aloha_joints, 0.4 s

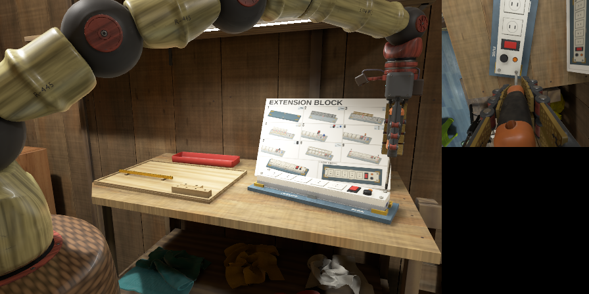R joints 28 55 6 38 0 81 51, 755 -386 964, 0 0 -100, 98 20 0, 27. Torso joints 140. Base. Camera -48 -530 1130, 74 64 -21, 65 -76 -2
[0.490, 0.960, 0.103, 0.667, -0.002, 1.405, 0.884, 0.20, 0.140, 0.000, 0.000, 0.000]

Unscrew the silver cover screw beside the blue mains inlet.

[0.491, 0.930, 0.122, 0.701, 0.003, 1.380, 1.782, 0.00, 0.140, 0.000, 0.000, 0.000]
